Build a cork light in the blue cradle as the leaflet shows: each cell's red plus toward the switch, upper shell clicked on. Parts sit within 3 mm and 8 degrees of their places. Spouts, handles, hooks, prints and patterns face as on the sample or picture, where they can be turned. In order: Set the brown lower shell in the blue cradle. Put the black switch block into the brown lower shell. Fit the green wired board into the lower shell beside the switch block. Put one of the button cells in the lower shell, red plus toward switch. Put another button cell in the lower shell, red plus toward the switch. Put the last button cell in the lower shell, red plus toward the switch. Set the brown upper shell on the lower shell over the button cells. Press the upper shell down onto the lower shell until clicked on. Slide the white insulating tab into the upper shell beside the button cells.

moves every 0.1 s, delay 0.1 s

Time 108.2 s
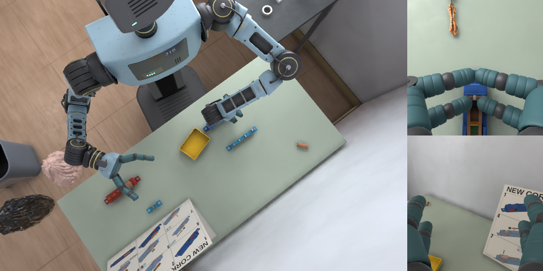C582 R454727248593508463463496407112t519434631i519566631m481566631r481434631e379770323 L537800322545583533559500419000t519507608i519493608m481489609r481510609e573726340

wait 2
Lt500501500i500499500m500502499r500498499
L500500501t500504501i500496501m500499500r500502500
Lt500508501i500492501m500496500r500505500
Lt500509501i500492501m500495500r500506500
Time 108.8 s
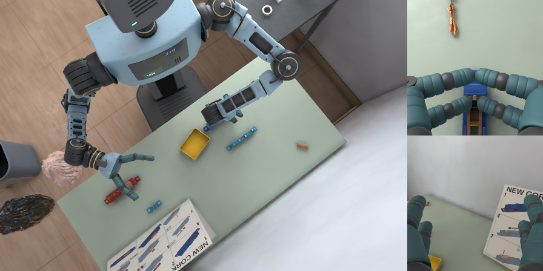C582 R454727248593508463463496407112t519434631i519566631m481566631r481434631e379770323 L537800322545583533559500420000t519508608i519492608m481489609r481511609e573725340

Lt500506500m500495500r500506500
Lr500503500
hold
Li500499500
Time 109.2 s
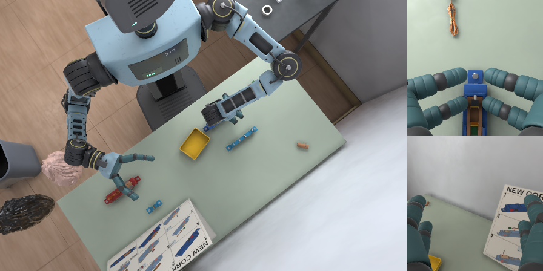C582 R454727248593508463463496407112t519434631i519566631m481566631r481434631e379770323 L537800322545583533559500420016t519516609i519484609m481484609r481517609e573725340

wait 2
L500497501e500493497
L500494501e500489496
L501491501e501485496
L502489503499500499500e502485498
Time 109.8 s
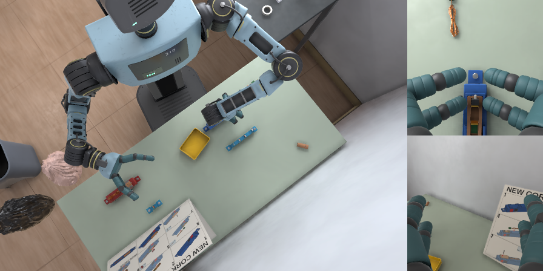C582 R454727248593508463463496407112t519434631i519566631m481566631r481434631e379770323 L537799322545583533559500420017t519516609i519483609m481483609r481517609e573724339

L504489507495501499500e506489506
L509491512492501498500e510491514
L518495523490501496500
L528498534490500494500
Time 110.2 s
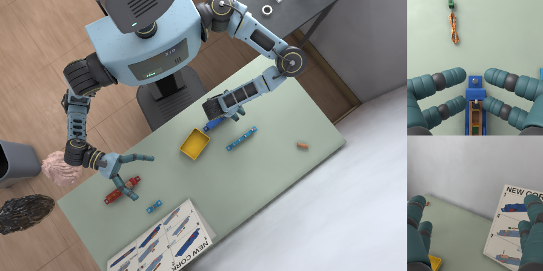C582 R454727248593508463463496407112t519434631i519566631m481566631r481434631e379770323 L539795324547584527558494419017t519516609i519483609m481483609r481517609e575719341

L535499542497498496500
L539499545504495499500
L541499545510492503500
L540501544511491506500
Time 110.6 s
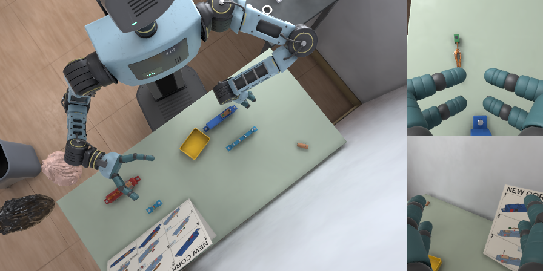C582 R454727248593508463463496407112t519434631i519566631m481566631r481434631e379770323 L552795339549583526561489421017t519516609i519483609m481483609r481517609e583716357

L536504539509493506500
L530508534505495503500e501502553
L520512526e499507540
L509514521e497511526
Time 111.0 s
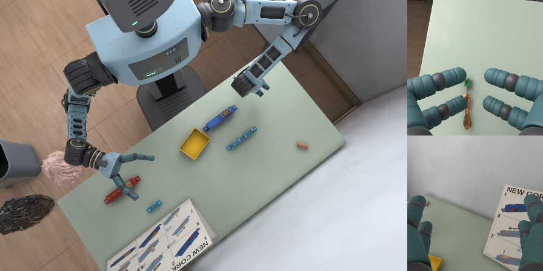C582 R454727248593508463463496407112t519434631i519566631m481566631r481434631e379770323 L565798353541583538568500426017t519516609i519483609m481483609r481517609e586715383

L501512514e498508511
L498509510
hold
L498502503
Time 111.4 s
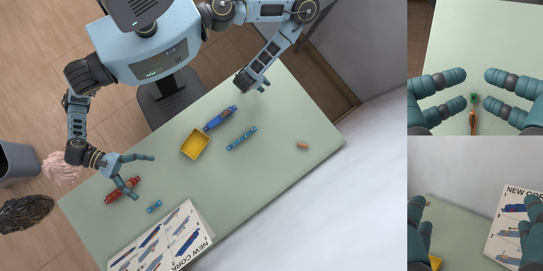C582 R454727248593509463463496407112t519434631i519566631m481566631r481434631e379770323 L565801357541583538568500426017t519516609i519483609m481483609r481517609e585717386

hold
hold
hold
L500505501
L500511501
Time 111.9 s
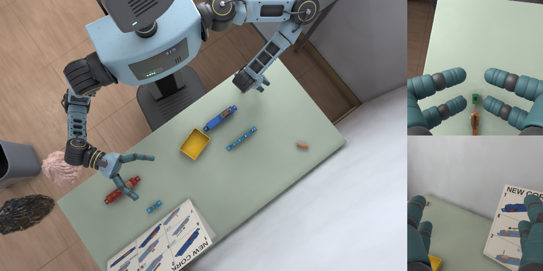C582 R454727248593509463463496407112t519434631i519566631m481566631r481434631e379770323 L565802357541583538568500426017t519516609i519483609m481483609r481517609e585718386

L500514500
L499514500
L499511500
L499507501e499507502
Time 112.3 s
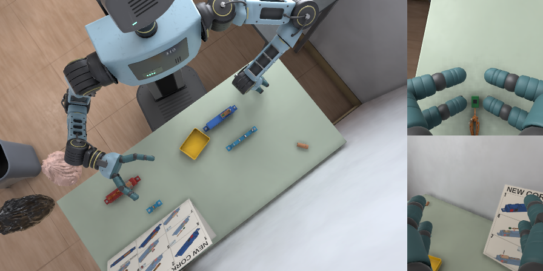C582 R454727248593509463463496407112t519434631i519566631m481566631r481434631e379770323 L565807357541583538568500426017t519516609i519483609m481483609r481517609e585719383

Le499505503
L500501501
hold
hold
Lt500495501i500505500m500505501r500496501
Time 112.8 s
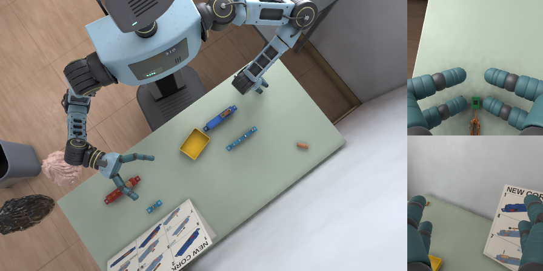C582 R454727248593508463463496407112t519434631i519566631m481566631r481434631e379770322 L565808357541583538568500426017t519516609i519483609m481483609r481516609e585721384

hold
Lt500495500i500505499m500505500r500495500
Lt500494499i500505499m500505500r500495500
Lt500494499i500505500m500505500r500495500
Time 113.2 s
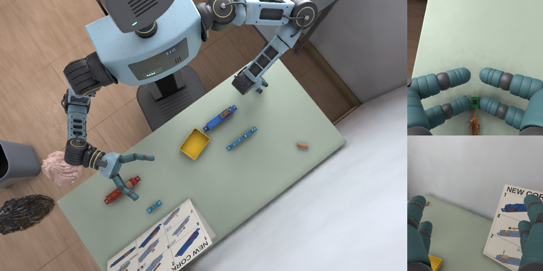C582 R454727248593508463463496407112t519434631i519566631m481566631r481434631e379770322 L565808357541583538568500426007t519511609i519488609m481488609r481512609e585721384

Lt500495500i500505500m500500501r500500501
Lt500496500i500505500m500499500r500501500
Lt500500499i500500499m500501499r500499499
Lt500500499i500501498m500503498r500497498
hold
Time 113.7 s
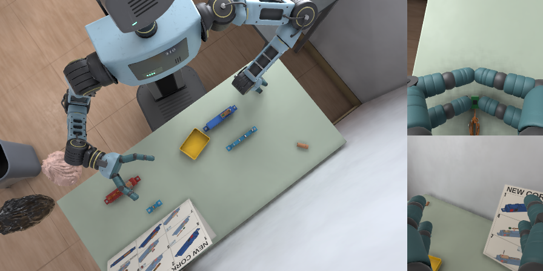C582 R454727248593508463463496407112t519434631i519566631m481566631r481434631e379770322 L565808357541583538568500426000t519506608i519493608m481489609r481511609e585721384

Lt500499499i500502498m500504498r500496498
hold
Li500502499
Li500501500m500503499r500497499
hold
L500497501
L500493500i500501499
L500488495500501500500
L499483489
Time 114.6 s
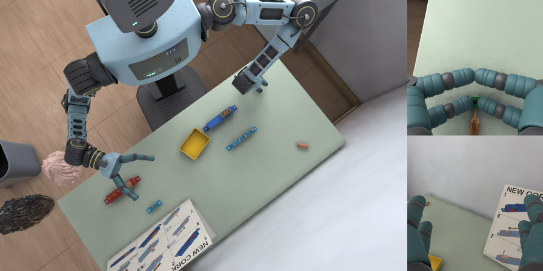C582 R454727248593509463463496407112t519434631i519566631m481566631r481434631e379770322 L565806357541583538568500426000t519506608i519493608m481489609r481511609e585720384

L494480480500501500500
L486478471500502499500
L476478463498503498500
L469480459495505496500
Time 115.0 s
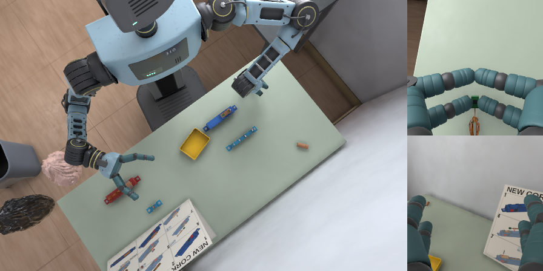C582 R454727248593509463463496407112t519434631i519566631m481566631r481434631e379770322 L562799349542583537566500425000t519506608i519493608m481489609r481511609e586720376

L465485458491506494500
L463491460488507493500e487508444
L461496465487507495500e485505447
L461499471489507499500e482501451
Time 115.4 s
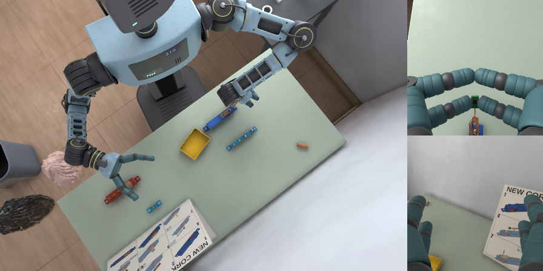C582 R454727248593509463463496407112t519434631i519566631m481566631r481434631e379770323 L550794334551583524560487421000t519506608i519493608m481489609r481511609e582722356

L461500473495505503500e480498454
L464501473502502505500e477493454
L469500474509500506500e474490456
L475499476513498505500e476488462
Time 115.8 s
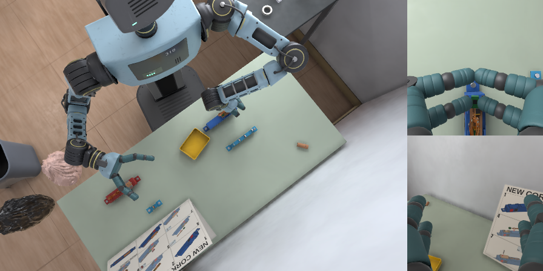C582 R454727248593509463463496407112t519434631i519566631m481566631r481434631e379770323 L538794324550585517556483419000t519506608i519493608m481489609r481511609e576722343

L483499482512498504500
L489501489509498503500
L494504495505499502500
L497506498
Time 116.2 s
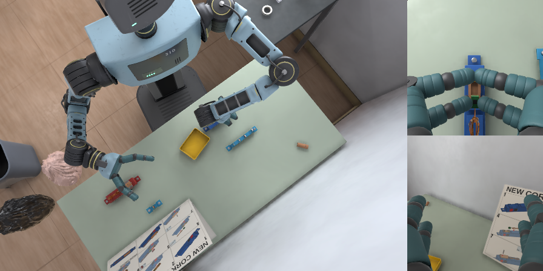C582 R454727248593508463463496407112t519434631i519566631m481566631r481434631e379770323 L530795317546583532558499419000t519506608i519493608m481489609r481511609e568720332

L499507500501500500500
L500507501
hold
hold
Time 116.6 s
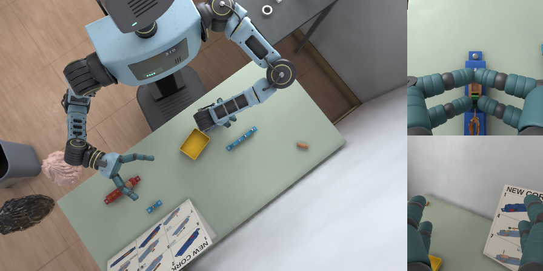C582 R454727248593508463463496407112t519434631i519566631m481566631r481434631e379770323 L530797317545583533558500419000t519506608i519493608m481489609r481511609e567721331

hold
hold
L500502501
L501505501
L501506502
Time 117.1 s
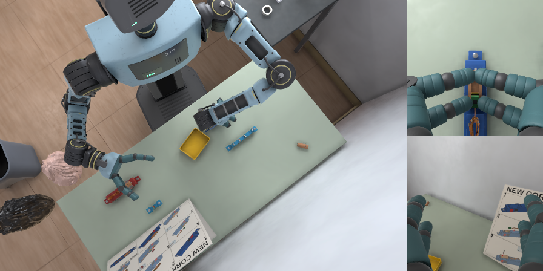C582 R454727248593508463463496407112t519434631i519566631m481566631r481434631e379770323 L530798317545583533558500419000t519506608i519493608m481489609r481511609e567721331

L501504502
L501503502
hold
L500502501
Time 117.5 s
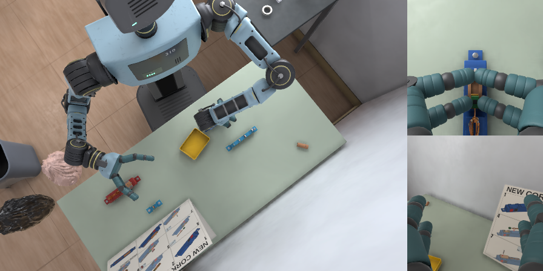C582 R454727248593508463463496407112t519434631i519566631m481566631r481434631e379770323 L530799317545583533558500419000t519506608i519493608m481489609r481511609e567722331

hold
hold
L500501502
hold
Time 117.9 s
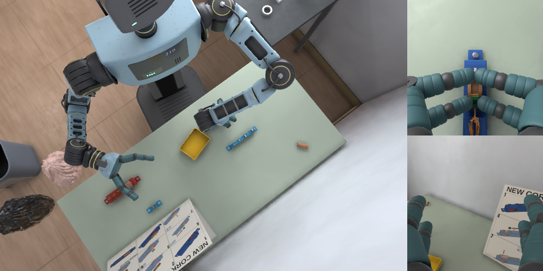C582 R454727248593508463463496407112t519434631i519566631m481566631r481434631e379770323 L530800317545583533558500419000t519506608i519493608m481490609r481511609e567722331

L500501501
hold
hold
L500500501
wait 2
